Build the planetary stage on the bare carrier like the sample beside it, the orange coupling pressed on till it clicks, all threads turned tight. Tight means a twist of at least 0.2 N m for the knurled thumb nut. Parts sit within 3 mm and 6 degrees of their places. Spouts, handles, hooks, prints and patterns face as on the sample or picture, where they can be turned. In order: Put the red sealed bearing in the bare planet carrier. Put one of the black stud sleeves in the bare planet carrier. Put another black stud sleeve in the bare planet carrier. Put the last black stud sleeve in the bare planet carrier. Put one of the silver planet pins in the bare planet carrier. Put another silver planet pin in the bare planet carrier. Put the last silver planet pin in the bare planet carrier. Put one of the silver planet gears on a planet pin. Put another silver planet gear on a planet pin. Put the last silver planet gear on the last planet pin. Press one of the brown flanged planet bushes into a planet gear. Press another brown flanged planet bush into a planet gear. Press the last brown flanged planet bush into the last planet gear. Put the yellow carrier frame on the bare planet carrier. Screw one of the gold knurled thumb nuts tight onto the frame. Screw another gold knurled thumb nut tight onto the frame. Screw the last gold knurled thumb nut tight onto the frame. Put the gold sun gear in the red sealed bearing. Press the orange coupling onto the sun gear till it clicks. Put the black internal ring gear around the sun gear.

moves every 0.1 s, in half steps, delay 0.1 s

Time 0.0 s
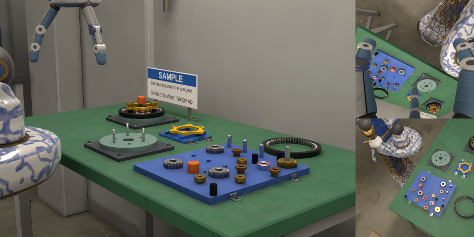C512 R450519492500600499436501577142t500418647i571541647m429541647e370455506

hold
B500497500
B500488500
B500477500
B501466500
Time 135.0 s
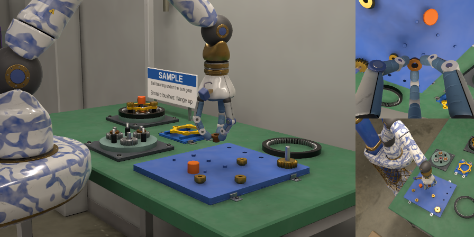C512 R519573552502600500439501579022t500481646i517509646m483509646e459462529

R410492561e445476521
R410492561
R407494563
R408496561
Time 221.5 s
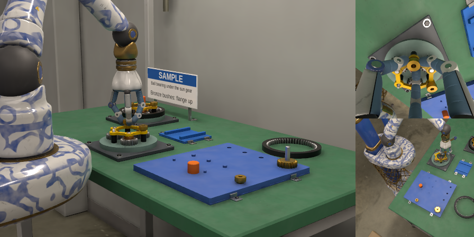C512 R461578613501600500581499441020t500479645i514509645m488510646e414467566

R496498501502616500500
R496498501502616500500
R496498503500608500500
R498498504500570500500m516482487e474516515
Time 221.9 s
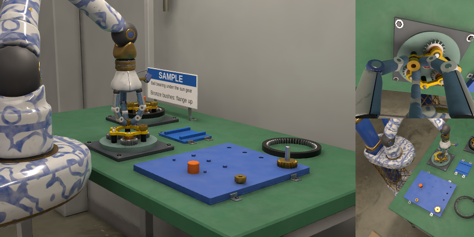C512 R461578612502600500513500401020t500479645i514509645m488510646e407471569

hold
hold
hold
R498498504500494500500t500506497i491495495m509491494
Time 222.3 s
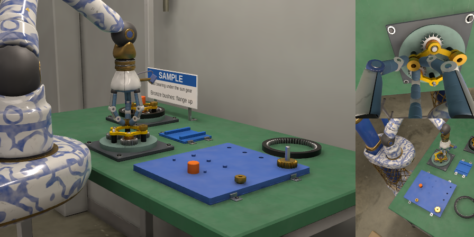C512 R461578612502600500501500400020t500479645i514509645m488510646e406472570

R497498506500486500500t500501500i500499500m501500500
R497498506500470500500t500499500i501500500m499500500
R497498506500450500500t500498500i501500500m499500500
R498500504500422500500t500497500m499499499
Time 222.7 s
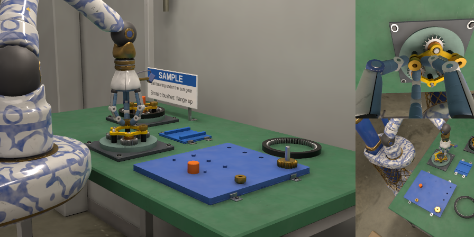C512 R460578613502600500520500402025t500478645i516512647m486512647e407471570

R500500502500398500500t500499500i500498499
R500500502498384500500t500502500
R500500502498382500500i499497498
R500500500498382500500i499497499
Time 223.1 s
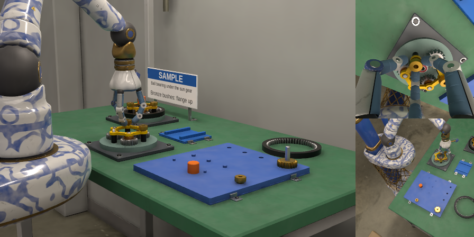C512 R460578613502600500576499435026t500478645i517512646m483512647e412468567

R500500500500384502500i498497499m504500499e530488486
R500498500500384502500
R498498500500384500500i498498499m505500498
R500500500498384500500
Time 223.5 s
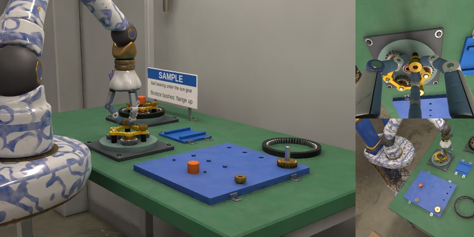C512 R460578613501600500599499513025t500479645i517511646m482512647e418466564

R500500502498384500500m506500498
R500500502500384500500m507499498
R498500500500384500500
R498498500498384500500i500501500m506498498
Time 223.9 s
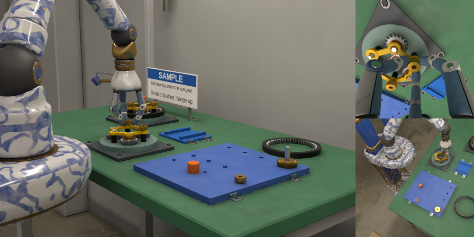C512 R461578613501600501557499582024t500479645i516510645m484513647e425464561

R498498500498384500500
R498500500498384500500m506498498
R498500500500384500500e523500491
R498500500498384500500
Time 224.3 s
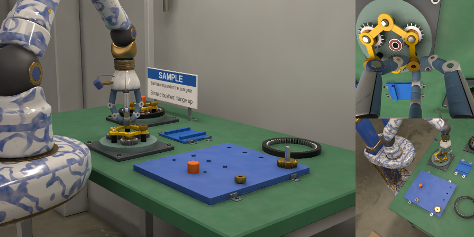C512 R460578614502600500467500594024t500478646i516510645m485512646e432463557

R498500500498384500500m505498498
R500500500498384500500t500502499
R500500500500384502500t500503499
R500500500500384502500m503498498
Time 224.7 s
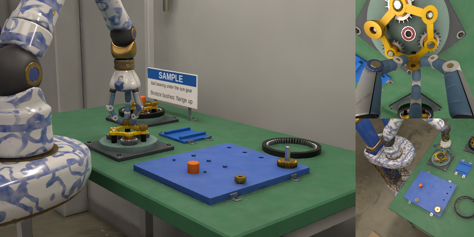C512 R460578614502600500413501549023t500477646i516511645m487512646e436463556

R500500498500384500500
R498500500500384500500t500504499m501499499
R498498500500384500500i500500501e521504491
R500498500500384500500m500499500
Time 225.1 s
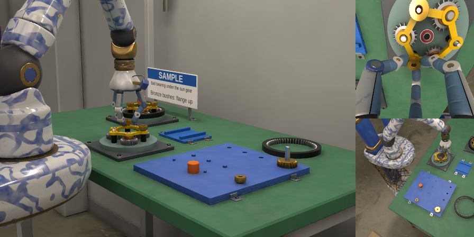C512 R460578613501600500409501458023t500479646i516512645m488511645e444464552

R500500500500390500500t500504498i500499500
R500500500500430500500i500498499
R500500500500472500500i500497499m499500500
Rt500502499i499496499
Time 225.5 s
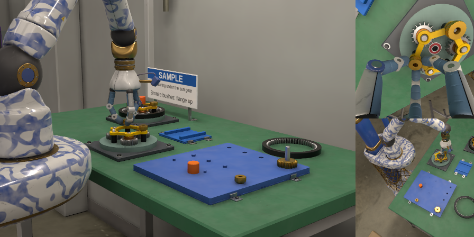C512 R460578613501600500442501419023t500480645i517513646m487510645e447465551

Rm499501501
R500500500500502500500t500498501i502497500m499498501
R500500500500506500500t500497501i502498500m501497501
R500498500500512500500t500497501
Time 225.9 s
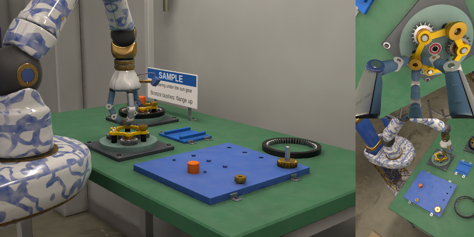C512 R460578613501600500442501419024t500479645i518512646m485510646e447465551

R500498500500524500500t500498501i501500500m503497500
R500500500500538500500m502498500
R500500500500568500500t500505498i493496497m507495496
R502500500500598500500t500512495i485491493m514491491
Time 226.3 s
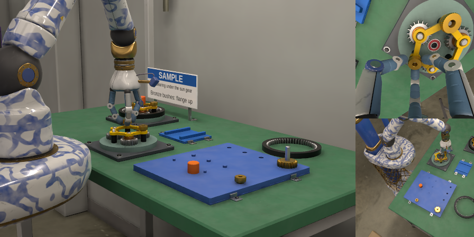C512 R460578613501600500426501433025t500477646i520511646m487508647e446464551

R502500500500612500500t500515493i481489490m519488487
R502500498500616500500
R500498498500616500500
R501498496500616500500i484491491
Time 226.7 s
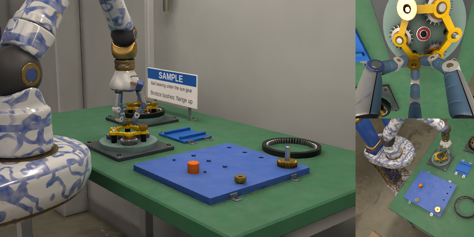C512 R460578614501600500400501507019t500479645i516509645m488507646e441464554

R499498496500616500500i485491491
R499498496500616500500
R497500496500616500500e464498516
R497498496500616500500
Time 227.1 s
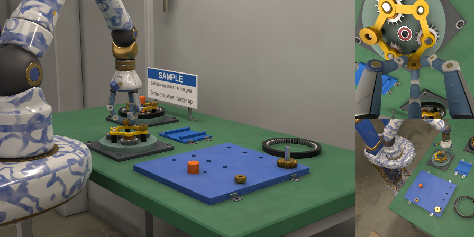C512 R461578614501600501438500578020t500479645i515510645m488507646e436463556

R495498495500616502500
R495500495500616502500
R493498495500616502500
R492498497500616500500i487489492
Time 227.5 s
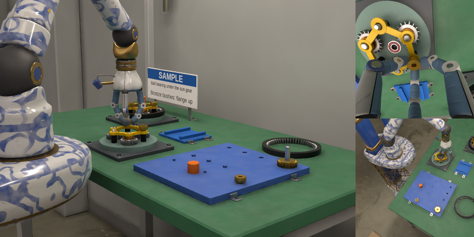C512 R462579614501600500516499599020t500479645i515510645m487508646e430463559

R490500499500616500500
R490498499502616500500
R490498501502616502500
R492498503502616502500e464510518
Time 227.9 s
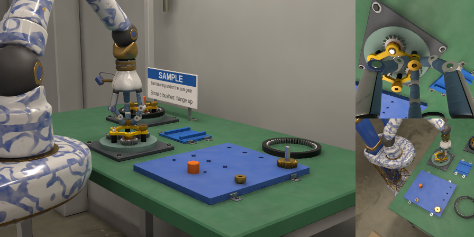C512 R462578613502600500584498555020t500480645i515511645m487508646e424464561

R491500505502616502500
R491498505502616500500
R493498505502616500500
R493500507502616500500
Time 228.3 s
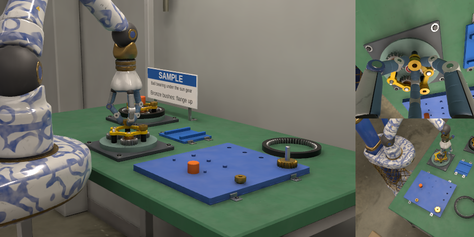C512 R461579612501600500597499474020t500481645i515511645m487509646e417466565

R495500507502616500500
R497498508502616500500
R497498508502616500500t499511495i486487491m520486487
R499498506502608500500e465522520
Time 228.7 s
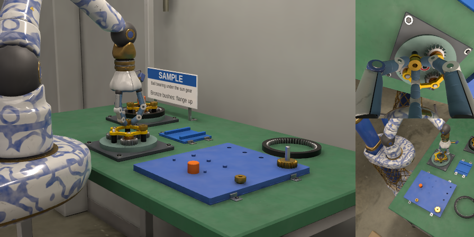C512 R460579613501600500546499411020t500481645i516511645m488509646e411469568

R499498506502570500500
hold
R501498506500504500500t499511495i484487490
hold
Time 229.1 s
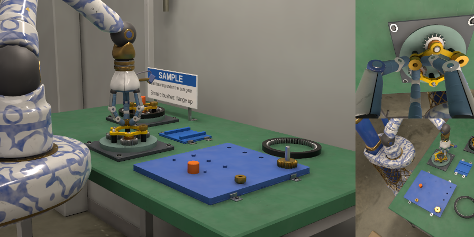C512 R460579613501600500506500400020t500481645i516511645m488509646e406472570

hold
R503498506502494500500t499508497i488490493m514489491
R503498506502486500500t500503499i496497498m505496497
R505498507500470500500t500499500i501500500m500501500
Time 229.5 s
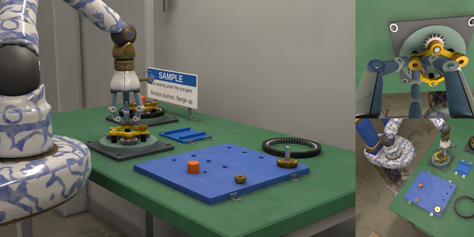C512 R460579613501600500508500400020t500481645i516512645m488510646e406472571

R505500505500450500500m500500499
R503500504500422500500t500497500i503499500m500500499
R504500501500398498500t500499500
R504500501500384498500t500501500i501500500
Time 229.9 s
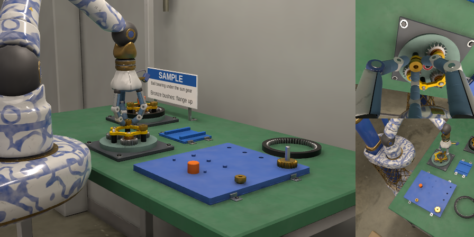C512 R461578614501600500548500412027t500479645i518512646m482511647e409470569

R502500500498380500500i499500500m506500498
R500500500498380500500t500501500
R500500500500380500500m507499498
R500500500500380500500m507498498e530490486
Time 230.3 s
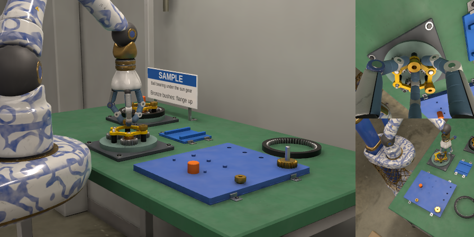C512 R461578613502600500599499487026t500480645i518512646m483512647e418466565

R502500502498382500500m507498498
R500500502498382500500m507498497
R500500500500382500500t500501499m507498497
R500500500500382500500t500502499m507498497
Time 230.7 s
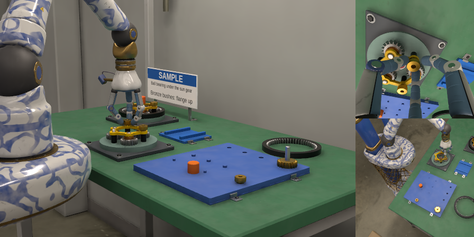C512 R461578613502600500576499565025t500479646i518512646m485511646e424464562

R500500500498384500500
R500500502498384500500m506498498
R498500502498384500500t500503499
R498498500500384500500
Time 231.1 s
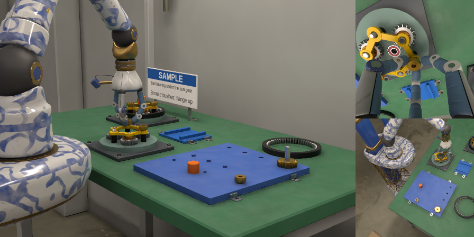C512 R461579614502600500513500599024t500479645i518512646m487511646e429464560

R500498500500384500500e524498489
R500500500498384500500t500504499m505497498
R498500500498384500500m504497498
R498500500498384500500t500504498
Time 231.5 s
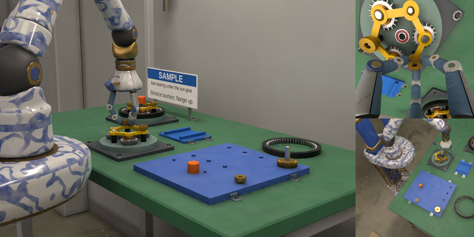C512 R461578614502600500436501576023t500479645i518512646m487511646e434463557

R498500500498384500500
R500500500500384500500i500499500m503498498
R500500498500384500500
R500500498500384500500
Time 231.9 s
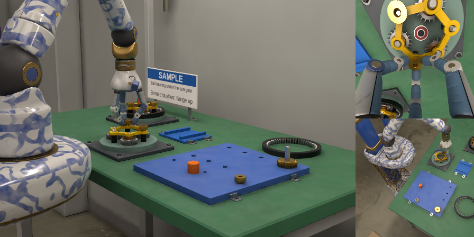C512 R461579614501600501400501504023t500480645i518513646m487511646e440464554

R500500498498384500500e524506489
R500498498498384500500i500498499
R500498498500392500500t500502500m503499499
R502500498500430500500i499497499
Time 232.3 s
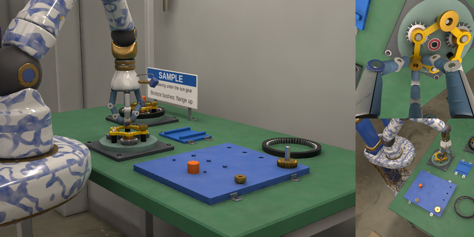C512 R461578614502600500430501429023t500481644i519513646m486510646e446465552

R502500500500472500500t500501500
hold
hold
R500500498500506500500t500499501i498497499m505496498
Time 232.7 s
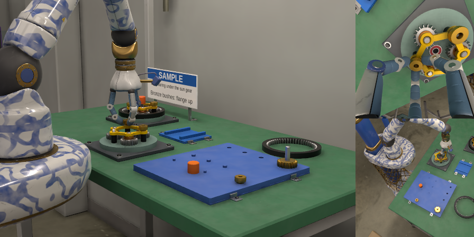C512 R461578614501600500447501415023t500482645i519512646m485510646e448465551

R500500498500512500500t500506498i489492495m512492493
R502500500500524500500t500513494i481488490m520488488
R502500500500538500500t500516492i479488488m523487486
R502500500500570500500
